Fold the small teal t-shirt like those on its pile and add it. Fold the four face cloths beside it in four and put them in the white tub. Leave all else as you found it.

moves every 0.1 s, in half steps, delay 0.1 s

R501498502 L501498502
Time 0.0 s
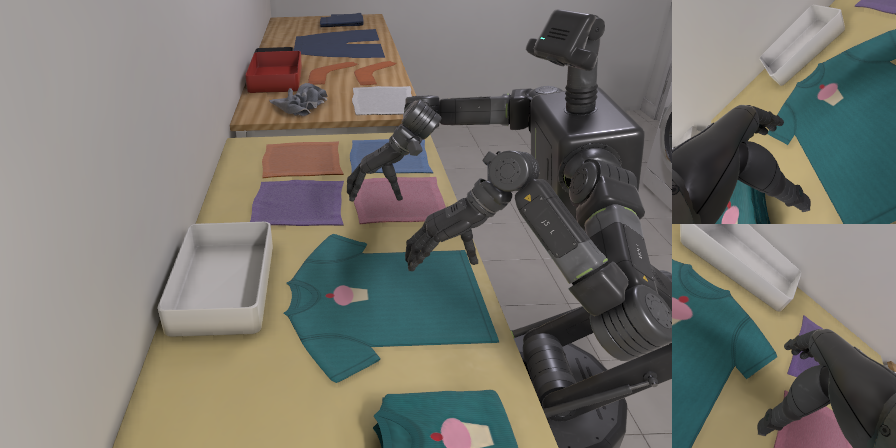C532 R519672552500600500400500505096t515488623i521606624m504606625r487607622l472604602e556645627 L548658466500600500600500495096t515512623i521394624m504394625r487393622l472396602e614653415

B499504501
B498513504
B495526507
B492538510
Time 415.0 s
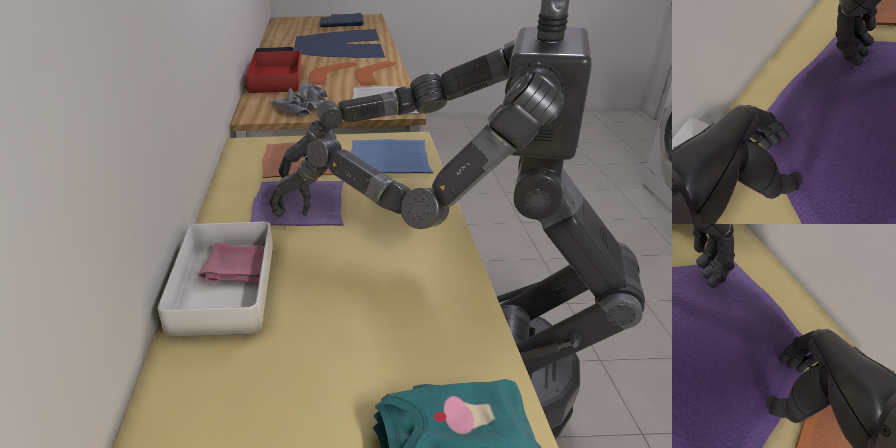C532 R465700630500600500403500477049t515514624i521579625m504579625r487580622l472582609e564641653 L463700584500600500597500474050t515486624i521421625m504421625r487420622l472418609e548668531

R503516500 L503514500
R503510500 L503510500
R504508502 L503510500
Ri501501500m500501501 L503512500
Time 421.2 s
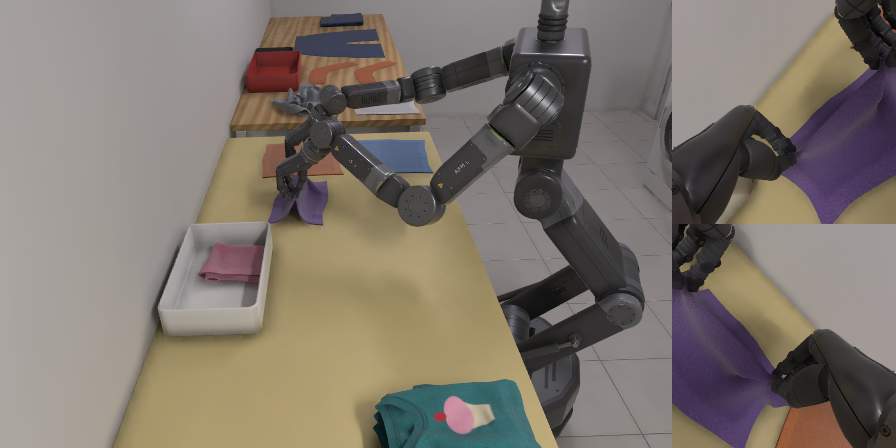C532 R465687630495600500403496478000t516536625i522551626m501550627r487547621l472549609e565638662 L464687585496600500596504474000t517461625i523448626m508450626r487453622l472451610e546666531

hold
R503486503500500503500 L502488499500500503500
R503470503501500507500 L502472499499498508500
R501452502500498513500 L502454499500498513500
R502440499501498517500 L504442499500498516500
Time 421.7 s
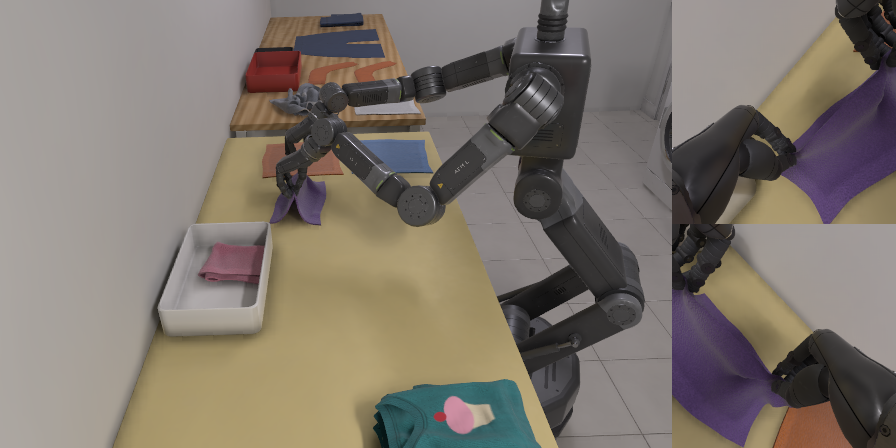C532 R465685630494600500403494478000t516536625i522551626m501550627r487547621l472549609e565638664 L464684585494600500596506474000t517461625i523448626m508450626r487453622l472451610e546666530

R500436497501498520500 L504438499500500518500
R502440496500498521500 L504442499500500521500
R503450495500498524500 L507452499500498524500
R506462495499498527500 L509462498501496528500
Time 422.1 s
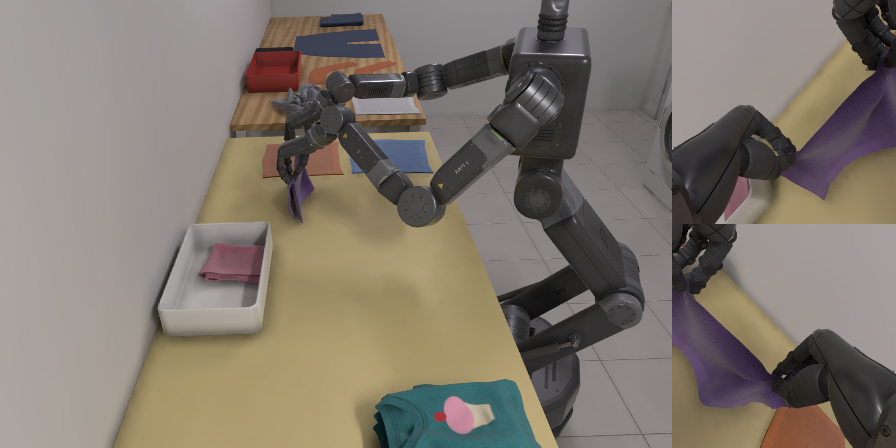C532 R464672629479598500405480476000t516536625i522551626m501550627r487547621l472549609e567638669 L464672584479598500595520475000t517461625i523449626m508450626r487453622l472451610e546666529

R506470492499496530500 L510470497501496528500
R508476494499496530500 L510476494499498530500
R509482492499496530500 L512484492500498531500
R508490494499496530500e527532513 L515492493500496531500
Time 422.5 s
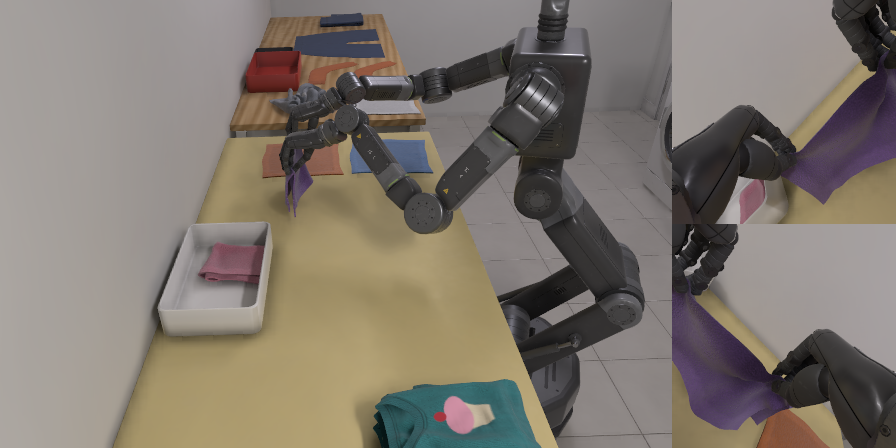C532 R464666628462592500411463475000t516536625i522551626m501550627r487547621l472549609e571642674 L464666583462593499590536477000t517461625i523449626m508450626r487453622l472451610e550669526

R510504494499496533500e532542510 L519504494500496531500
R516522494499496533500 L523520496499496533500
R525536495499498530500 L529536497498498531500
R530540498499498527500 L533540498498498528500
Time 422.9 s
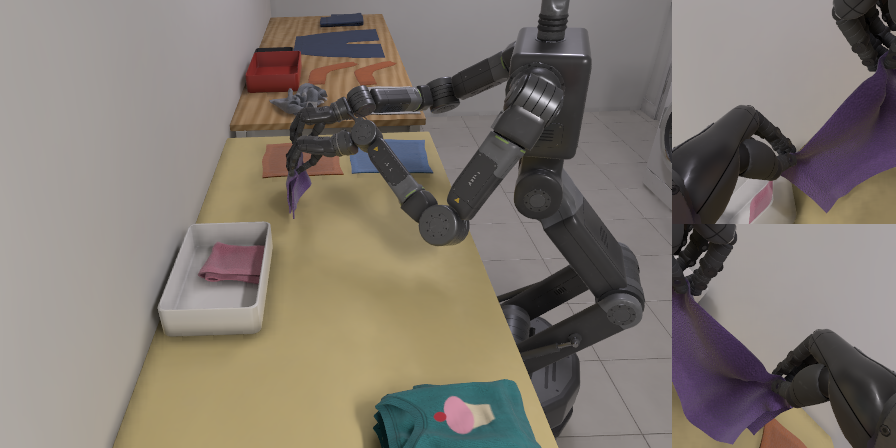C532 R465667626443582498421445473000t516536625i522551626m501550627r487547621l472549609e578651676 L467667582443582498581555479000t517461625i522449626m508450626r487453622l472451610e558674521

R538540502498498523500 L540538500500498521500e559526483
R548538504499500517500 L549538502500500516500
R555536503499500511500 L557536502499500511500
R559534502499500508500 L559536502498500507500
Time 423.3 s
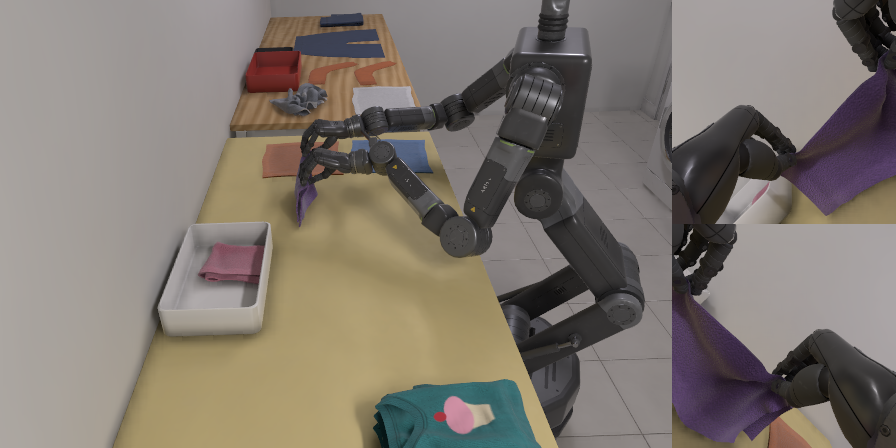C532 R473676626430572497432432473000t516536625i522551626m501550627r487547621l472549609e590664674 L475676582430572497571568479000t517461625i522449626m508450626r487453622l472451610e571680518

R559534502 L558534503
R558534503500500500500 L556534504500500500500
R555534503500500497500 L555534503500500497500
R555536503500500494500 L555534503500500494500e542508491
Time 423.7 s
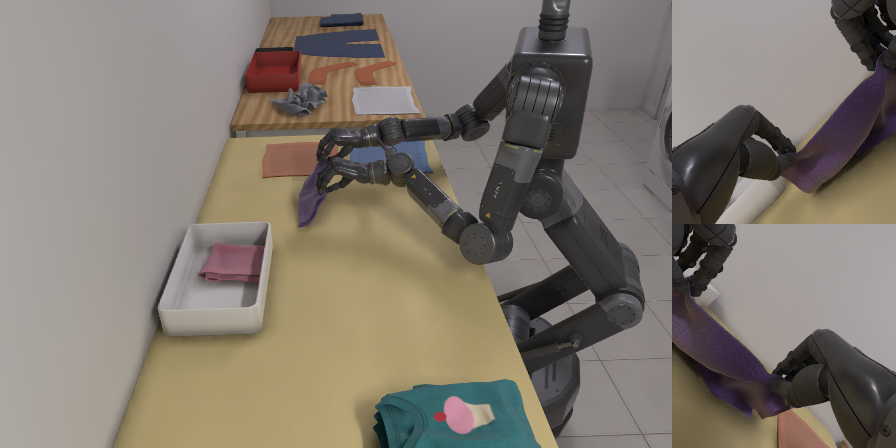C532 R485683626429570496433431473000t516536625i522551626m501550627r487547621l472549609e602673673 L487683582429570496569569479000t517461625i522449626m508450626r487453622l472451610e582684517

R552536503502500490500 L552534503499500490500e536506490
R549534502501500483500 L549534502500500482500e529504494
R545532504500500476500 L545534501502500477500e521502497
R539532503500500476500 L541532502500498476500
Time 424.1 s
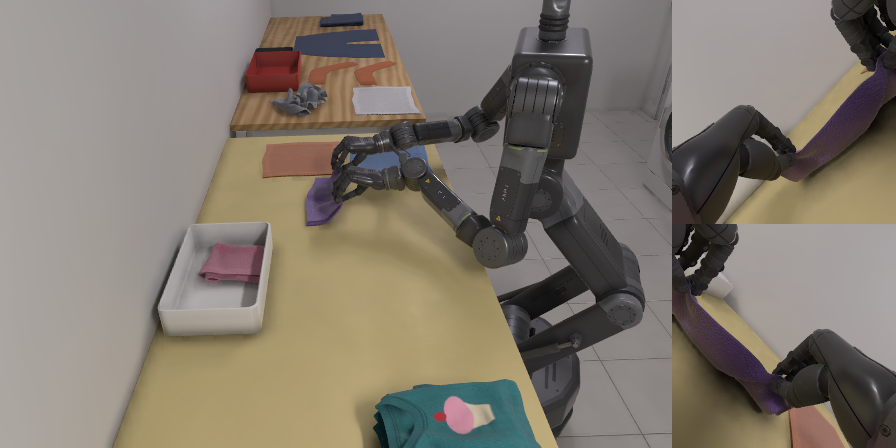C532 R495690627435576497427437472000t516536625i522551626m501550627r487547621l472549609e610675676 L497690583436576497575563479000t517461625i522449626m508450626r487453622l472451610e590685515

R533526501502500480500 L533528501500500479500
R524520500500500484500 L525520502500500484500
R516512500501500489500 L516512500499500490500
L508506501500500494500
